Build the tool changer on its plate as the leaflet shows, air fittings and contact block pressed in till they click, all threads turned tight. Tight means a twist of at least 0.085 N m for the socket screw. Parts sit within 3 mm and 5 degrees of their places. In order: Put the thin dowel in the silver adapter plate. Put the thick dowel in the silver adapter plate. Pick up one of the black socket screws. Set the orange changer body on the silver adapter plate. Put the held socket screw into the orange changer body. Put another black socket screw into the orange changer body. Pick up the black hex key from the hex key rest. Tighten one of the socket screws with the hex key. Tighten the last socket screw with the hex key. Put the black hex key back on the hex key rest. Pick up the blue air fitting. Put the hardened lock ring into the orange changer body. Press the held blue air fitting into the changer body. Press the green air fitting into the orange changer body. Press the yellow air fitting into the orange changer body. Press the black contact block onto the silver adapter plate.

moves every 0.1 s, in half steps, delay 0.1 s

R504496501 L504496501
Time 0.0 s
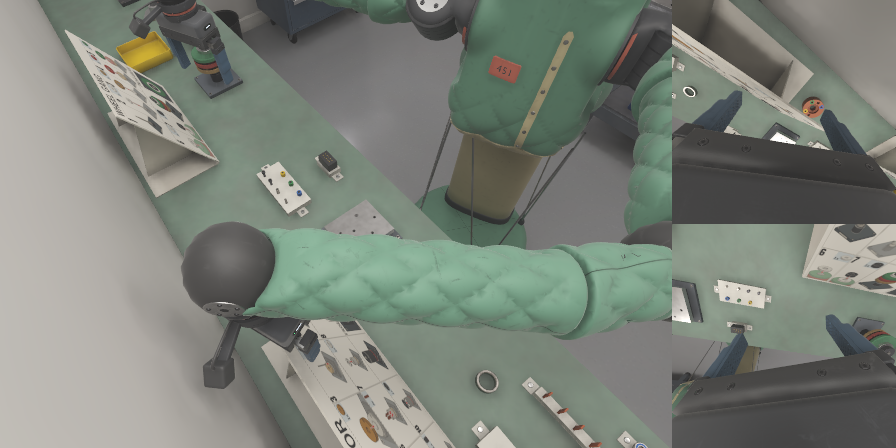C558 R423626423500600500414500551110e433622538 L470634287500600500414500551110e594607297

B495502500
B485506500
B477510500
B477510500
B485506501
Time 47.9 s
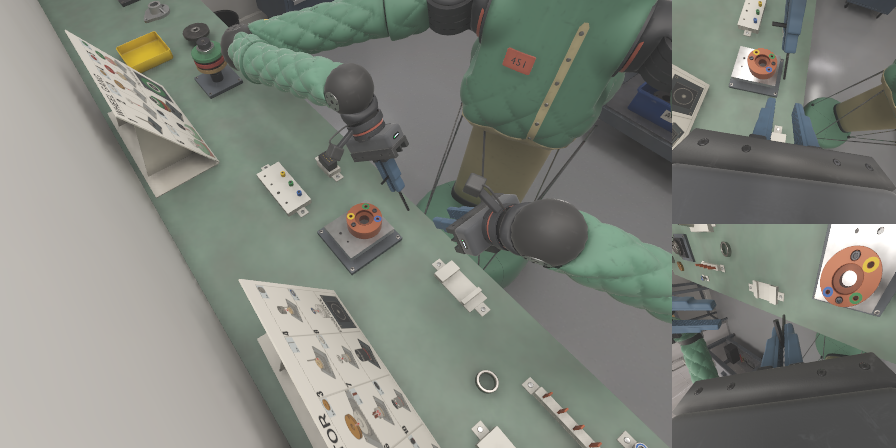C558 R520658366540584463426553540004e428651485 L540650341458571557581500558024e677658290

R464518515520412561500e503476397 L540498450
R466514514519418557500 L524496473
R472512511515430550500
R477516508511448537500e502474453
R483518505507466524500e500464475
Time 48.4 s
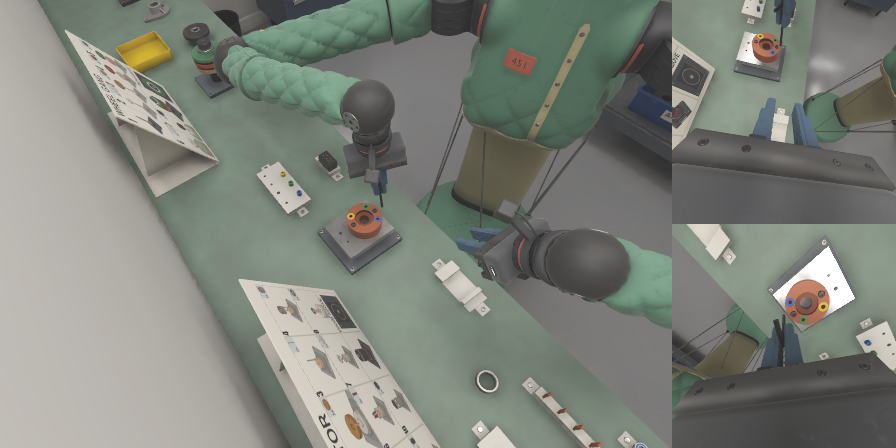C558 R511664369506600498403505475004e429644462 L547650332459571557581500558024e686658291

R491510503504482513500e499478487
R500502503
hold
hold
L501498501
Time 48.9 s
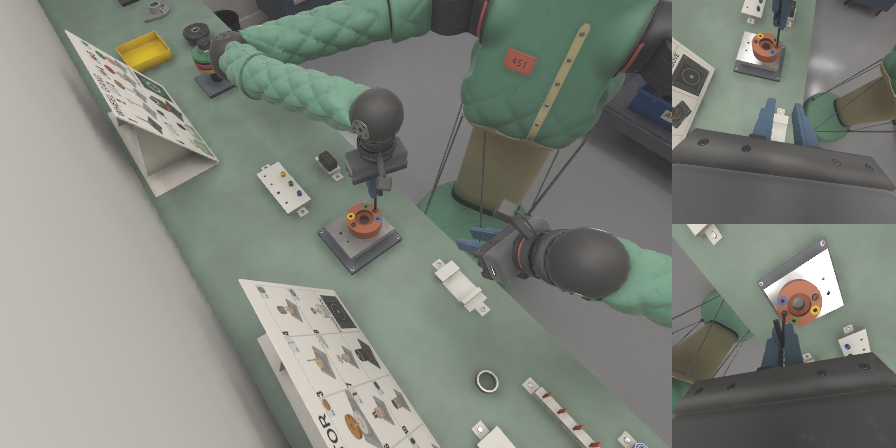C558 R510666369500600500406500467004e429640461 L547650332459571557581500558024e686658291

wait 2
Re499484499
Re496464504
Re497456503
Re497458503
Re499460501
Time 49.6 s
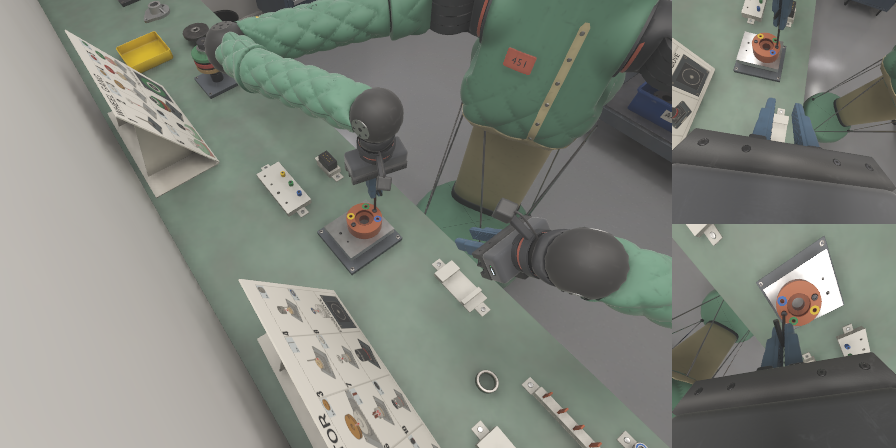C558 R510666369500600500406500467004e428633462 L547650332459571557581500558024e686657291

Re499458501
Re500456503
Re501460499
Re503462497
Re504460496
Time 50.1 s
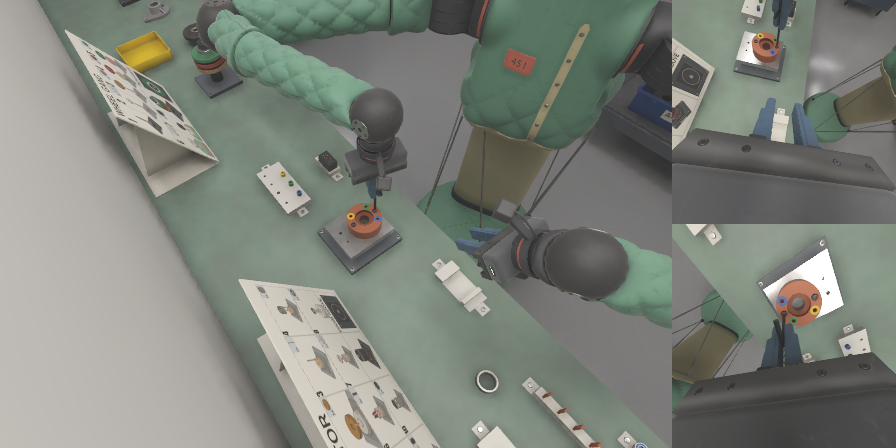C558 R509666369500600500406500467004e427621464 L547650332459571557581500558024e686657291

Re503460500
Re503456500
Re504458499
Re507462493
Re507462493
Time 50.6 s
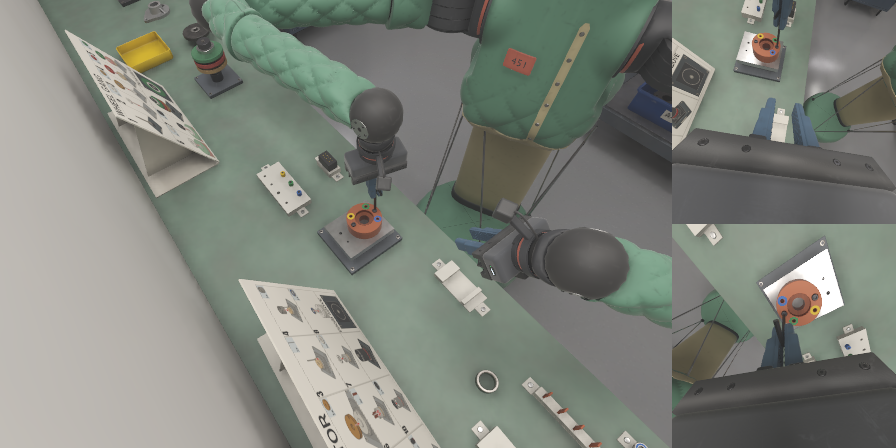C558 R509666369500600500406500467004e429607466 L547650332459571557581500558024e686658291

Re507456496
R501500501e507470493
R500504503e504488493
R500510503
R500512500
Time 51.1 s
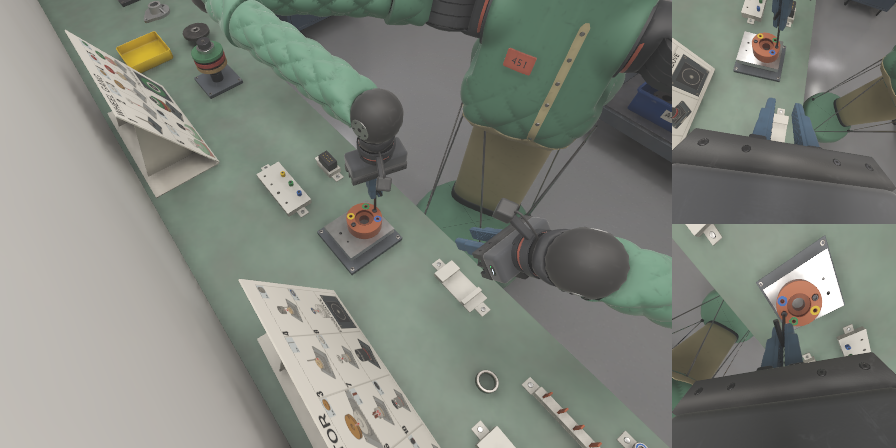C558 R509667369500600500406500467004e430600466 L547650332459571557581500558024e686658291

R501510501499520501500
R501502501499562501500e503500489
R503500500500594500500
R503500500500606500500e503492489
R503498500500610500500
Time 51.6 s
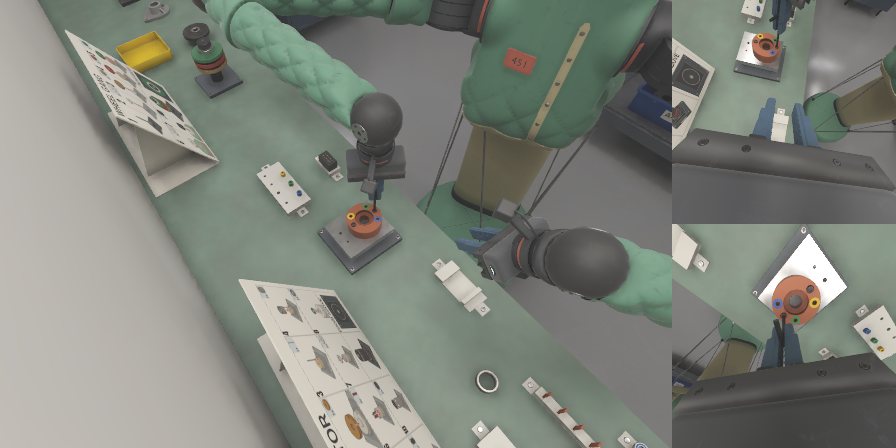C558 R509669369500600500401500516004e430599466 L547650332459571557581500558024e686658291

R503500500500608500500e503492492
R503500500500608500500
R503500500499608501500e502492493
R501500501499608501500
R501500501499606501500e502494493
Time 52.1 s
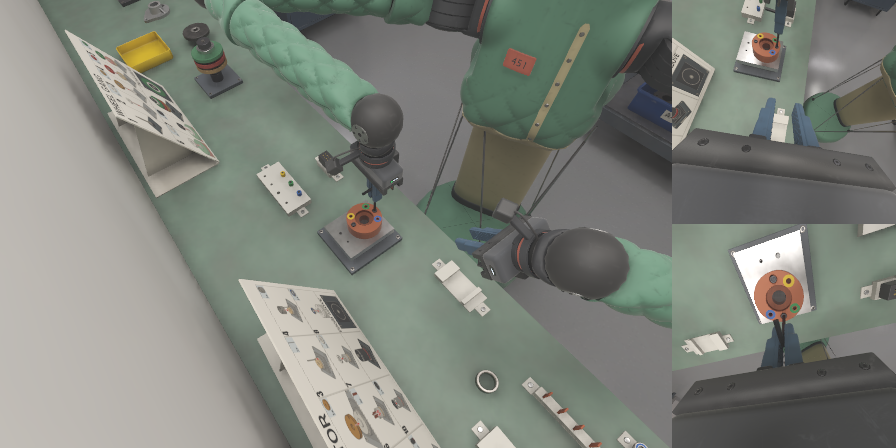C558 R509669369500600500461500592004e430597466 L547650332459571557581500558024e686658291

R501498501500608500500
R501498499500608500500e503488492
R501498499499606501500
R503500500499608501500
R501500501499608501500e503492492
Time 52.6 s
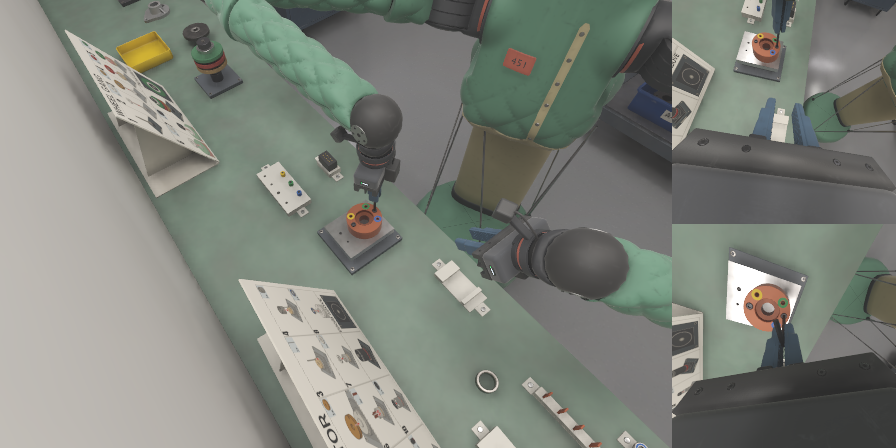C558 R509669369500600500557500582004e431594466 L547650332459571557581500558024e686658291

R500500500499610501500
R500500500500612500500e504488490
R500500500500614500500
R501500501499612501500e506486492
R501498501499614501500
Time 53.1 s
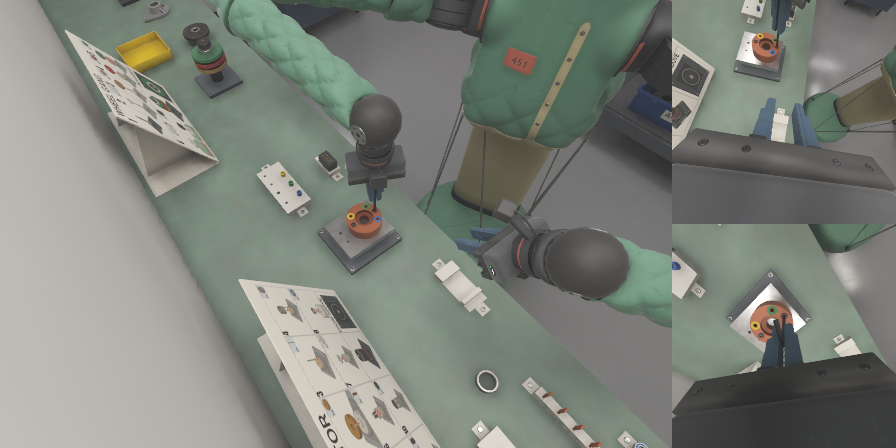C558 R509669369501600500600499492004e432590466 L547650332459571557581500558024e686658291

R501498501500614503500
R500500500500612500500e504488490
R501500501500614500500
R501500501499614501500
R501500501500612503500e504484490
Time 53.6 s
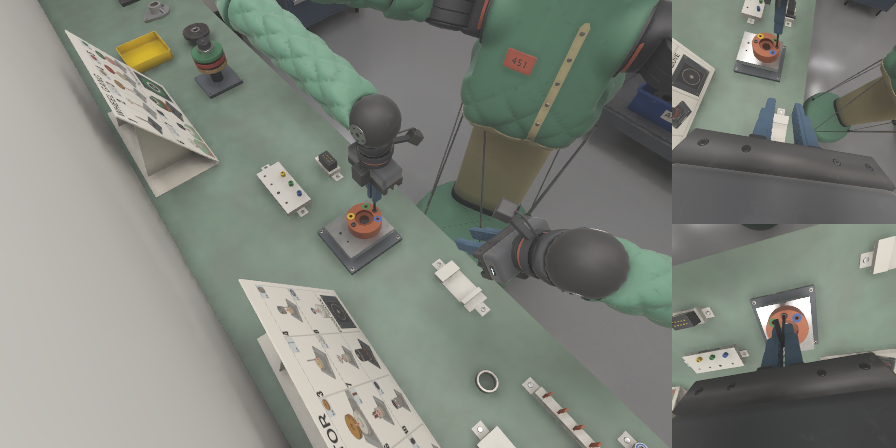C558 R509669369500600500541500409004e433587466 L547650332459571557581500558024e686658291

R501498501500612500500
R501498501500592500500
R501498501499566501500e504492490
R501498501499546501500
R501498501500540500500
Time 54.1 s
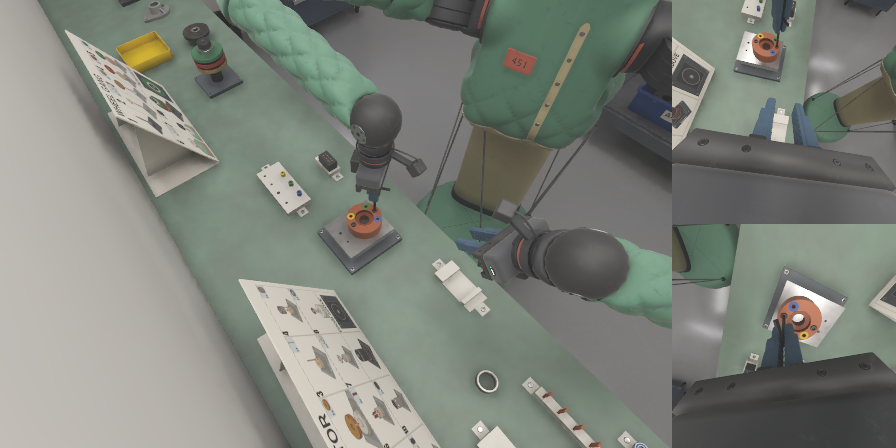C558 R509669369500600500461500408004e434583466 L547650332459571557581500558024e686658291

R501498501500540500500
R501498501500540500500e516466485
R501498501499526501500e520452486
R501498501500510503500
hold
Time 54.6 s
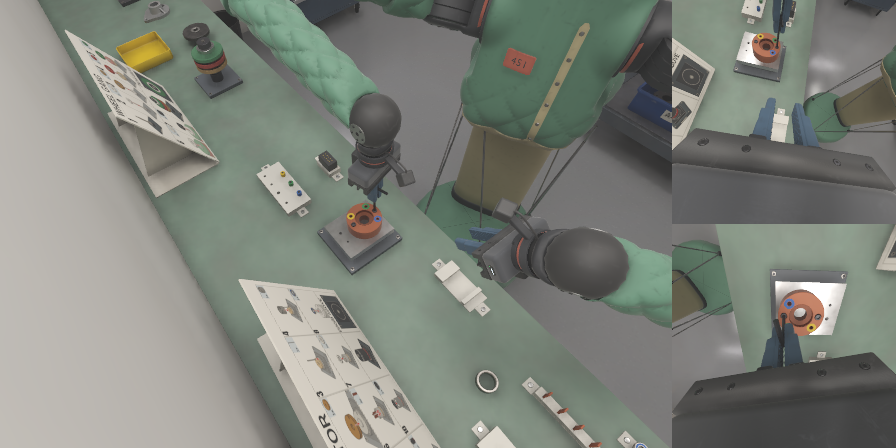C558 R509669369500600499435500424004e436577466 L547650332459571557581500558024e686658291

hold
R501486501500500500500
R501476501499492501500
R501478501499454501500
R501492501500412500500e494518491
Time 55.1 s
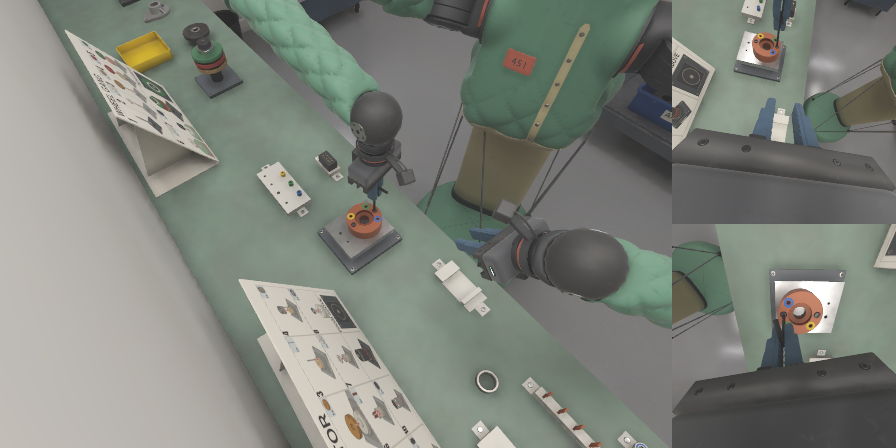C558 R509666369500600500440499420004e436577467 L547650332459571557581500558024e686658291

R501500501500392500500e493522490
R501498499500388500500
R503498500500386500500e493524487
R503498500500388500500
R503498503499388501500e496520490
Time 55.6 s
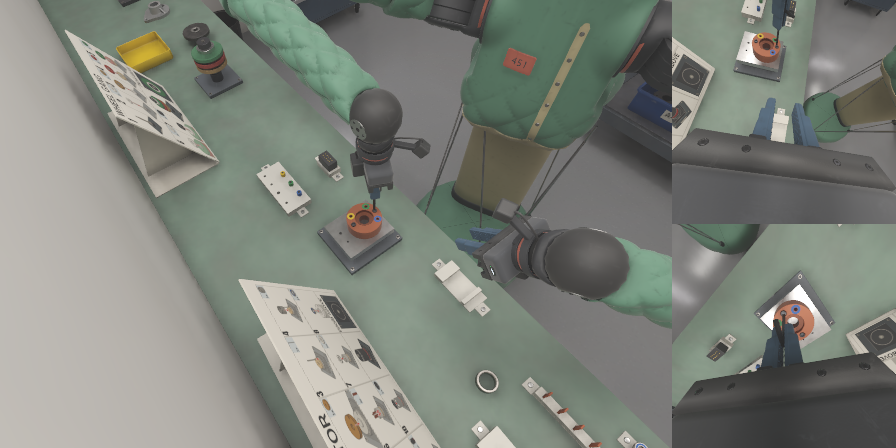C558 R509666369500600500526500403004e435581467 L547650332459571557581500558024e686658291

R504498501500386500500
R503498500500388500500e494520489
R503498500500388500500
R501498501500386500500e496520490
R503498503500388500500
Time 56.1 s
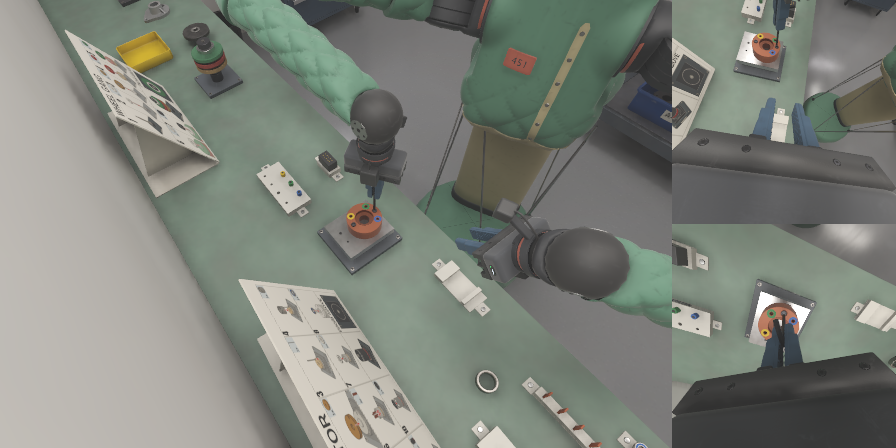C558 R509666369500600500599500485004e433587466 L547650332459571557581500558024e686658291

R504498501500386500500e496518490
R504498501500386500500
R501498501500388500500e496516490
R501498501500386500500
R503498503500388500500e497516491
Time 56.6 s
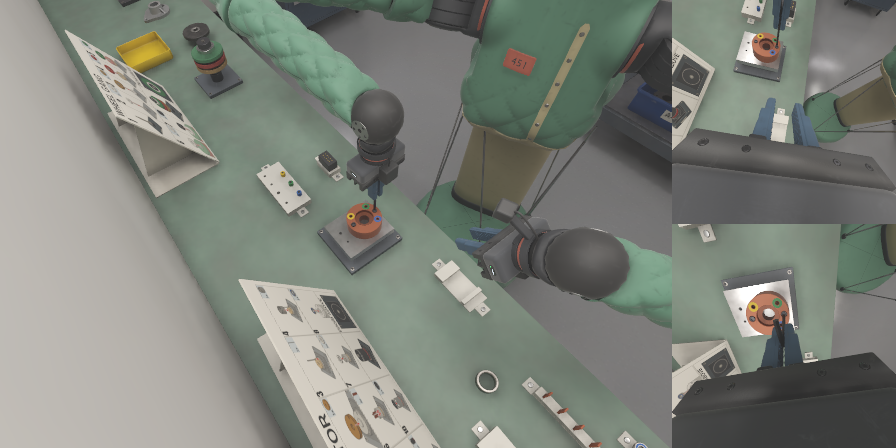C558 R509667369500600500570500572004e432590466 L547650332459571557581500558024e686658291

R503498503500388500500
R503498503500388500500e497516491
R503498503500386500500
R503498500500388500500e496512493
R501498501500388500500
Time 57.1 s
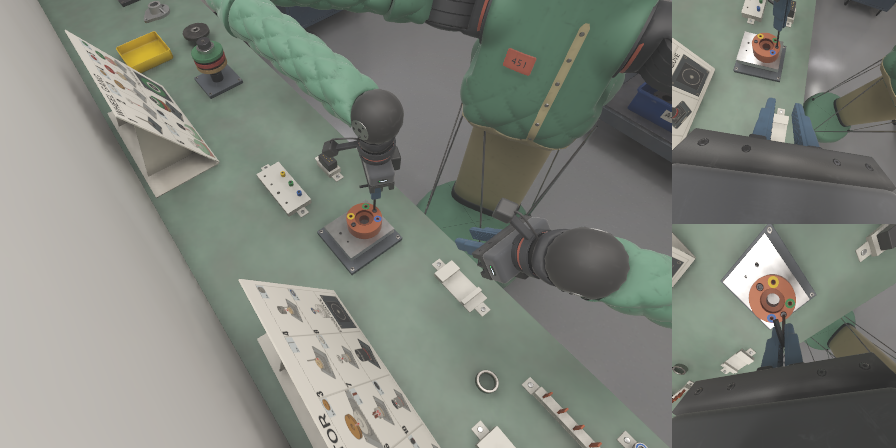C558 R509667369500600500473500596004e431594466 L547650332459571557581500558024e686658291

R501498501500392500500
R501498501500392500500e497516491
R501498501499394501500
R501500501499420501500
R501502501500462500500e502508487
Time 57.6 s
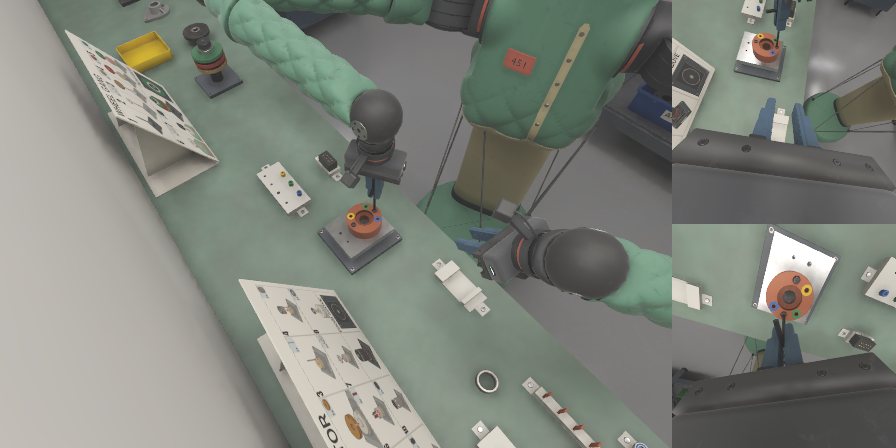C558 R509667369500600499402500519004e430598467 L547650332459571557581500558024e686658291

R503504500
R504510501
R503508503500530500500
R501502501500572500500e502496493
R503500500500600500500
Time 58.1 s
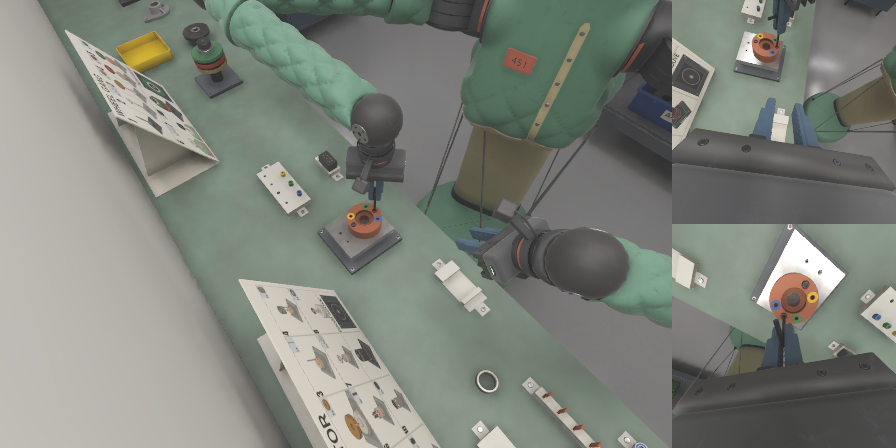C558 R509669369500600500402500520004e430599466 L547650332459571557581500558024e686658291

R503498500501608501500e503494486
R503498500500610500500e504492487
R503500500500612500500
R503498500499608501500e503490492
R501498501499610501500
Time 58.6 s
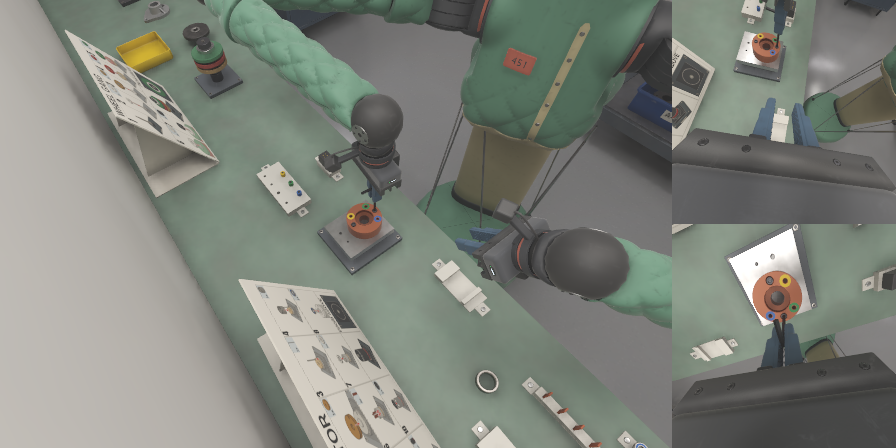C558 R509669369500600500471500596004e431595466 L547650332459571557581500558024e686658291

R501500501499610501500e503490492
R501498499500610500500
R501498499500608500500e504490487
R500498500499608501500
R501498501499608501500e504490493
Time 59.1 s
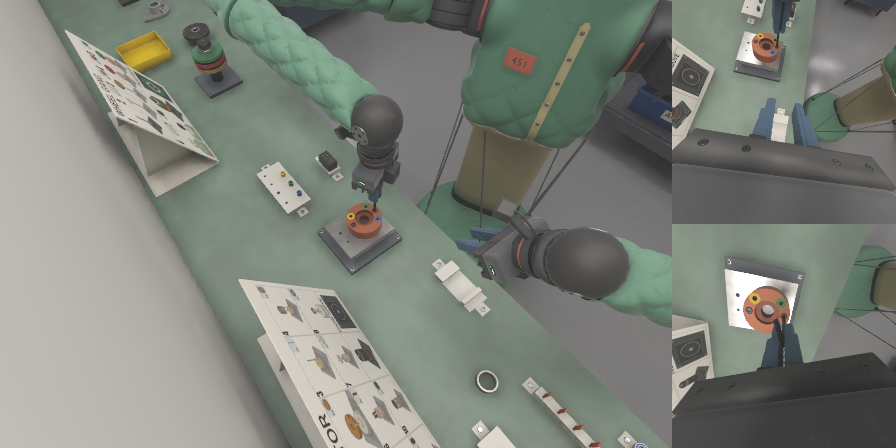C558 R509669369500600501559499581004e431592465 L547650332459571557581500558024e686658291

R501498501499608501500
R501500501499608501500e504490490
R500498500499610501500
R500498500500610500500e504488490
R500498500500608500500
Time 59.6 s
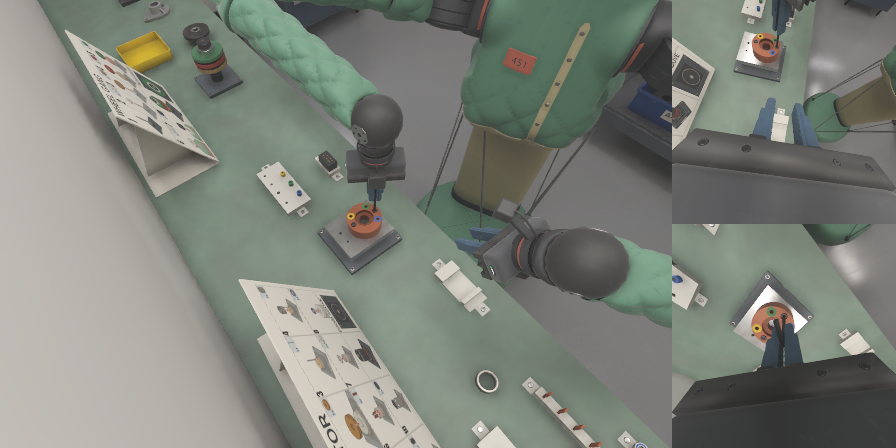C558 R509669369500600500599500483004e432588466 L547650332459571557581500558024e686658291

R501498501499612501500e506486492
R501498501499608501500
R501500501499608501500e507484490
R501498501499610501500
R501498501501610501500
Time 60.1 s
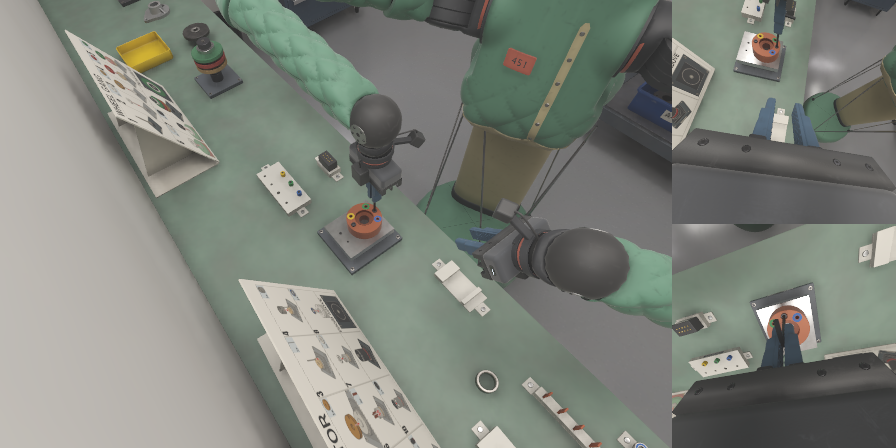C558 R509669369501600500546500411004e433585466 L547650332459571557581500558024e686658291

R500498500500610500500e506488489
R501498501500610500500
R501498501499588501500
R501498501500546503500
Re503496486
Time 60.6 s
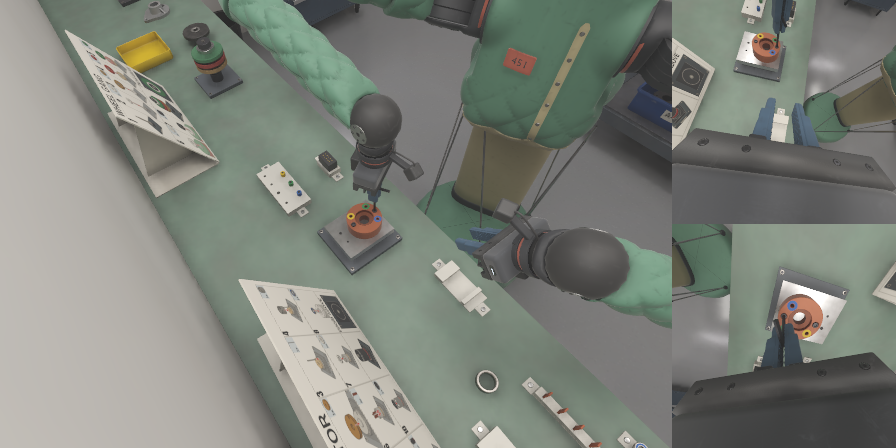C558 R509669369500600500452500412004e435581466 L547650332459571557581500558024e686658291

hold
hold
R501486501
R501476501500492500500
R501480501500454500500e499500499
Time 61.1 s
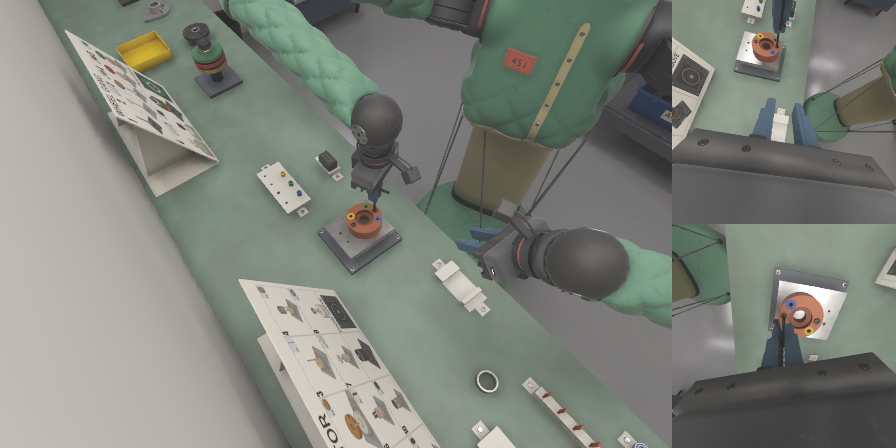C558 R509668369500600500448500414004e435580466 L547650332459571557581500558024e686658291

R501490501500412500500e496512493
R501496501499390501500e494520491
R503500500500388500500
R503500500500386500500e494524489
R503498500500388500500
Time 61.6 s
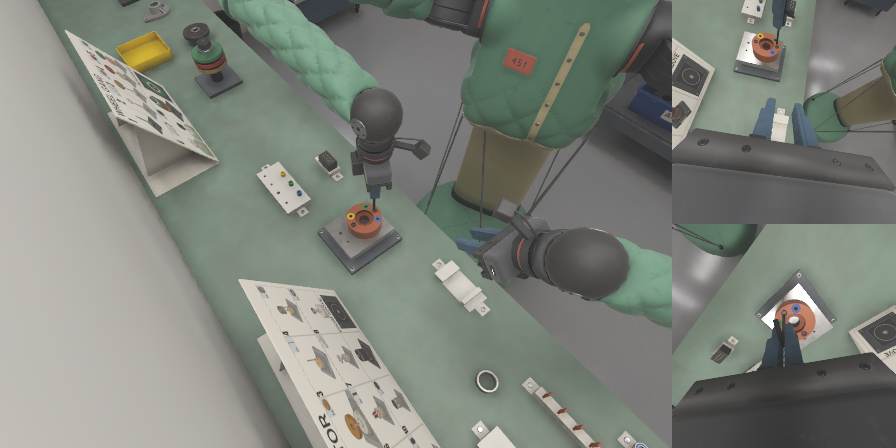C558 R509666369500600500521500402004e434583467 L547650332459571557581500558024e686658291

R504498501500390500500e494520489
R503498500500388500500
R501498501499388501500e496518490
R501498501500386500500
R503496503500386500500e497516491
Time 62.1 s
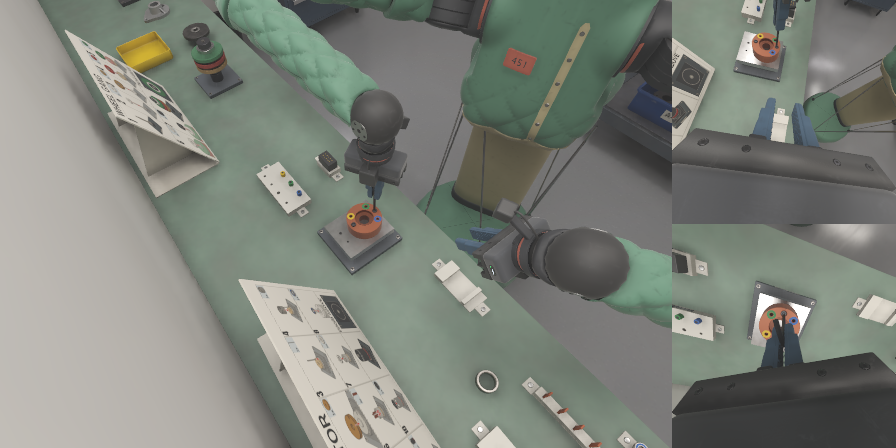C558 R509667369500600500595500469004e433588466 L547650332459571557581500558024e686657291

R504498501500388500500
R504498501500388500500e496518490
R503498500500388500500
R503498500500388500500e496514493
R503500503500386500500
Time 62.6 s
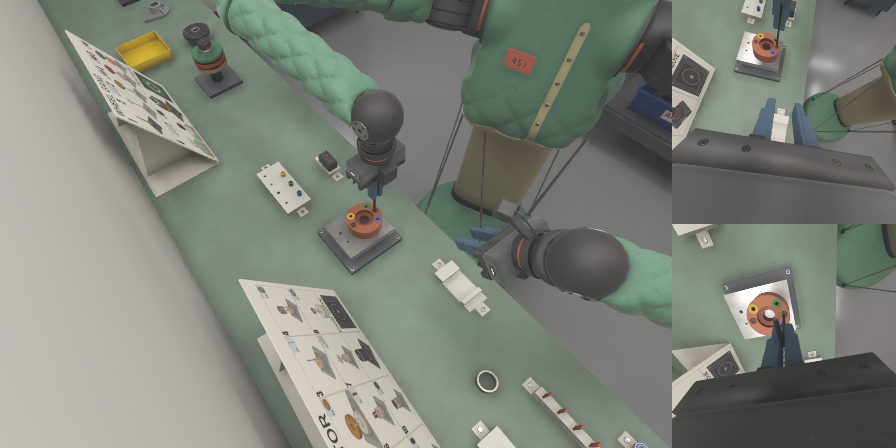C558 R509667369500600500566500575004e431592466 L547650332459571557581500558024e686658291

R503498503500390500500e497516491
R503498503500386500500
R501498501500388500500e499514490
R501498501500392500500
R501496501499392501500e500516489
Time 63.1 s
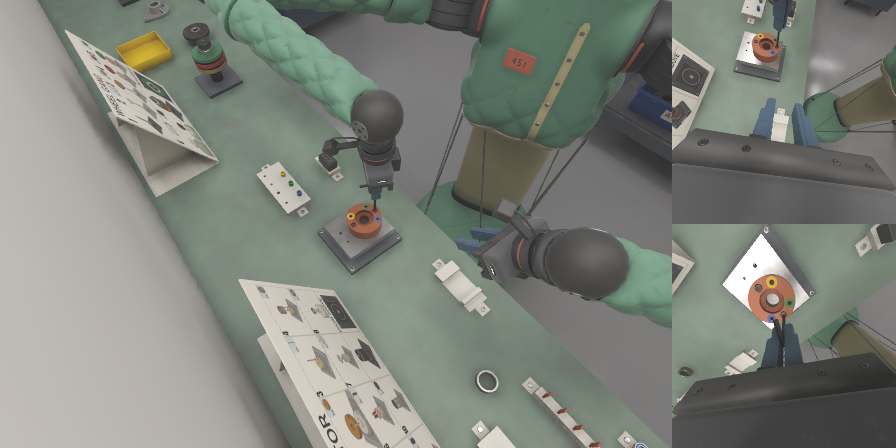C558 R509667369500600500468500595004e430596466 L547650332459571557581500558024e686658291

R501498501499392501500
R501498501501390501500e497510491
R501498501501392501500
R501496501500392500500e499512493
R503500503500418500500
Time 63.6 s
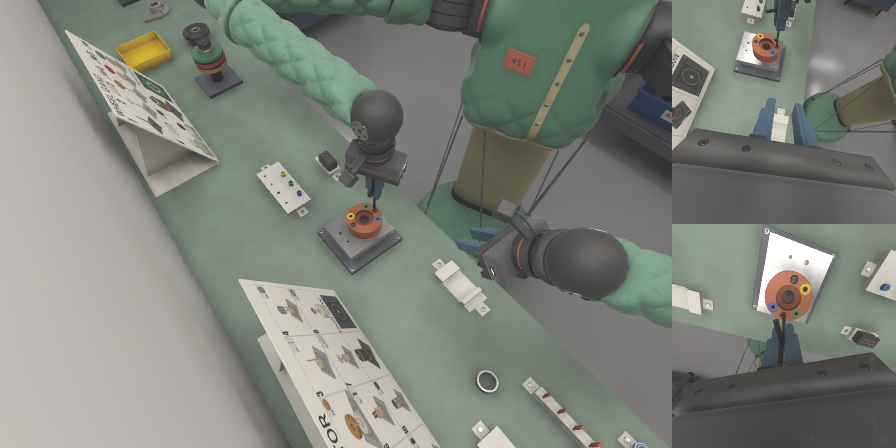C558 R509667369500600500405500532004e430598466 L547650332459571557581500558024e686658291

R503502503500458500500
R501506501
R503510500
R503508500500524500500
R501502501500566500500e503498489
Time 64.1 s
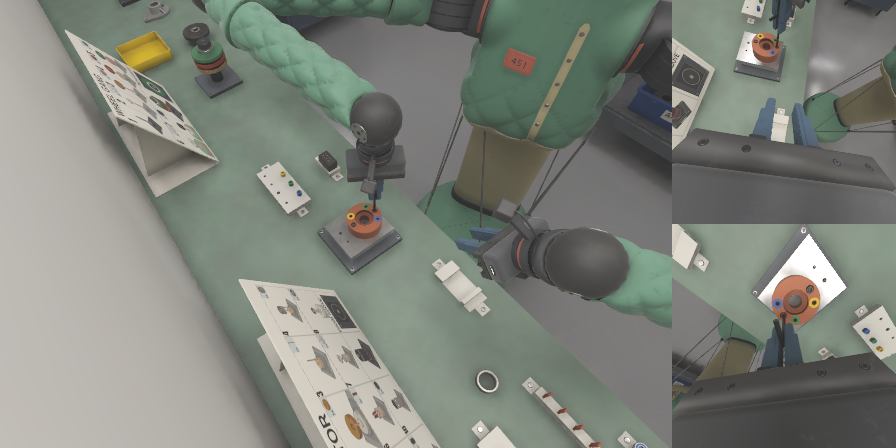C558 R509669369500600500400500498004e430601466 L547650332459571557581500558024e686658291

R501500501500596500500
R503498500500606500500e504494487
R503498500500608500500
R503498500500610500500e504490490
R503498500499608501500
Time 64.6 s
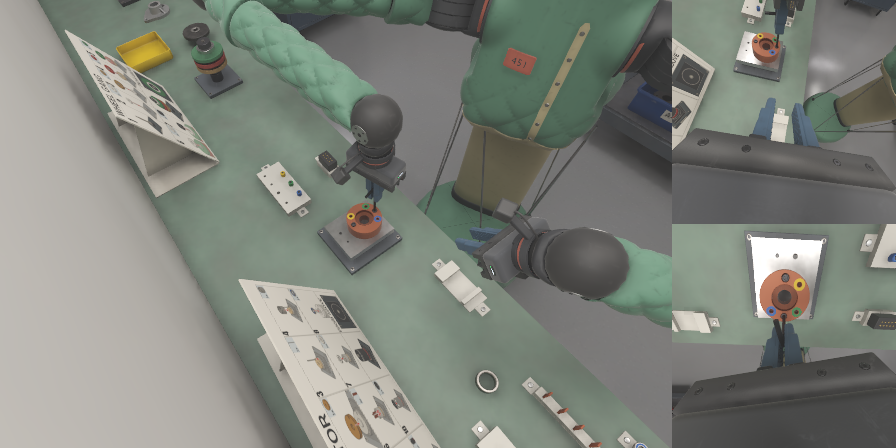C558 R509669369500600500429500570004e430599466 L547650332459571557581500558024e686658291

R503498500499608501500e502492493
R503498500499610501500
R503500500500610500500e503492489
R500500500500612500500
R500500500499612501500e504490490
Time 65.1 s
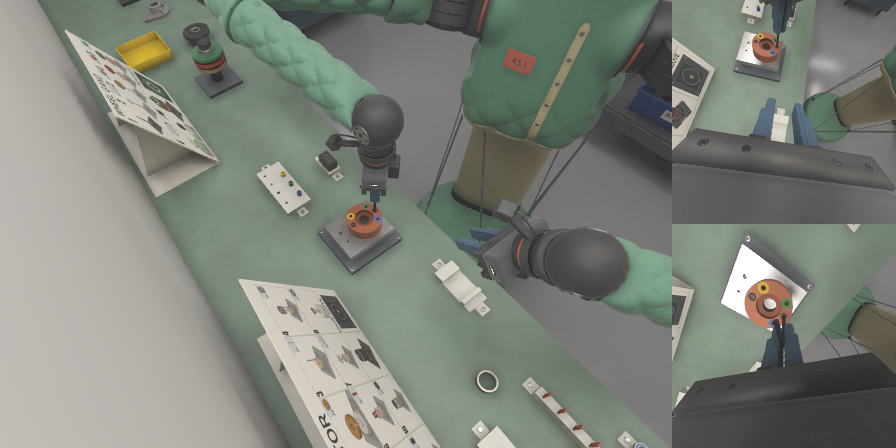C558 R509669369500600500524500597004e431595465 L547650332459571557581500558024e686658291

R501498501499612501500
R501498501499612501500e504492490
R500498500499614501500e504488490
R500498500500610500500
R500500500500612500500e504490490
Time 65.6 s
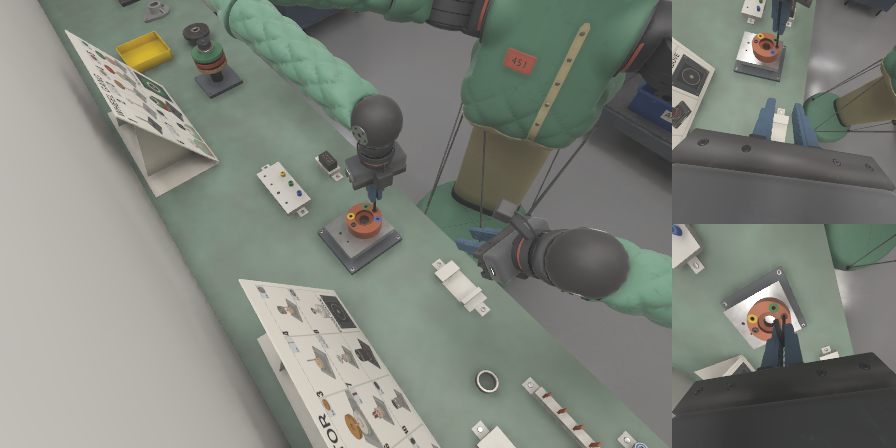C558 R509669369500600500599500517004e431592466 L547650332459571557581500558024e686657291

R501498501499612501500
R501498501499614501500e506488492
R500498500499610501500
R500498500500612500500e506488489
R501498501499612501500
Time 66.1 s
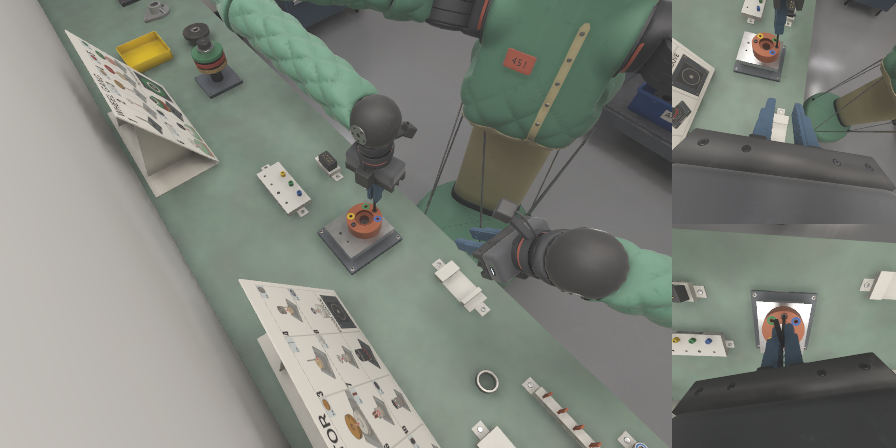C558 R509669369501600500572500430004e432589466 L547650332459571557581500558024e686658291

R501500501500612503500e504484490
R501498501500612500500
R501498501500610500500e506488489
R501498501500606500500
R501498501500568500500
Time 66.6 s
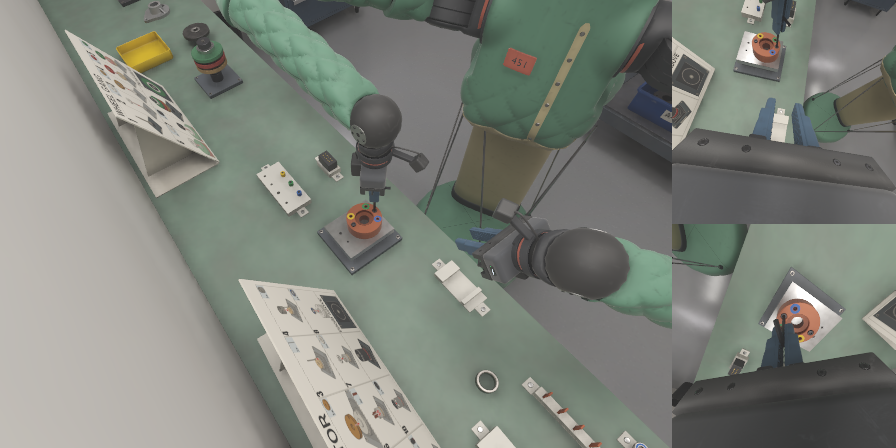C558 R509669369500600500467500406004e434584466 L547650332459571557581500558024e686657291

hold
R501498501500504503500
hold
hold
R501486501
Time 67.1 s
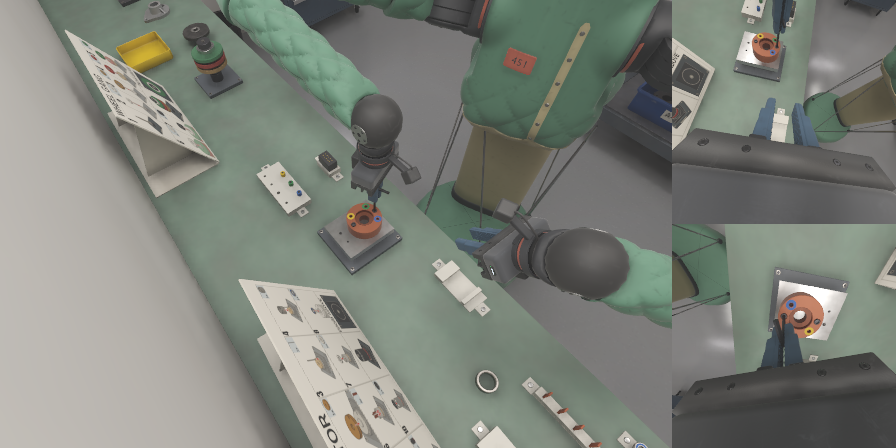C558 R509669369500600500448500415004e434584466 L547650332459571557581500558024e686657291

R501476501500492500500
R501480501500452500500e501498496
R501492501500412500500e499508493
R503498500500390500500e494522489
R501498499500388500500
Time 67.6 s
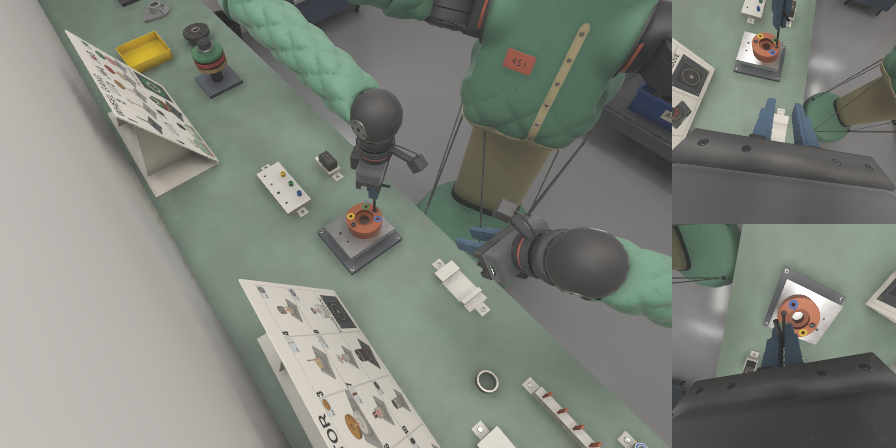C558 R509667369500600500480500402004e434583467 L547650332459571557581500558024e686658291

R501498501500388500500e496520490
R501498501500388500500
R504498501499388501500e496516490
R503498500499388501500
R503498500500386500500e496518490
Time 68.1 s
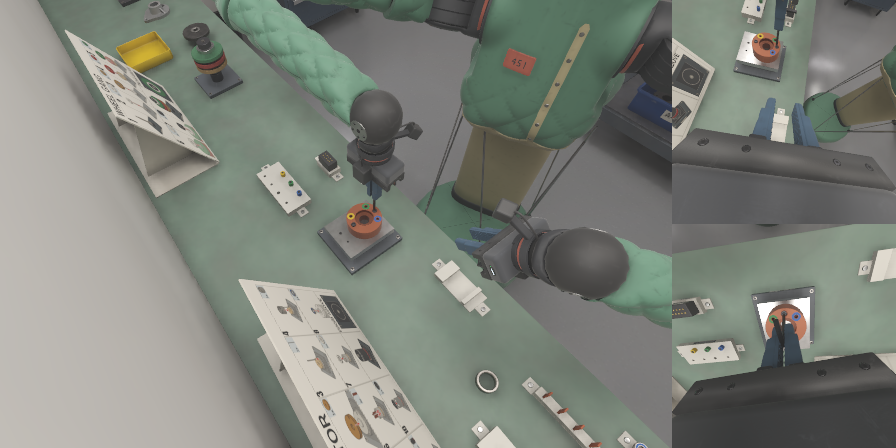C558 R509667369500600500574500433004e432588466 L547650332459571557581500558024e686658291

R503498500500386500500
R504498501500386500500e497518489
R503498503500388500500
R503498503500388500500e497514491
R503498503500386500500
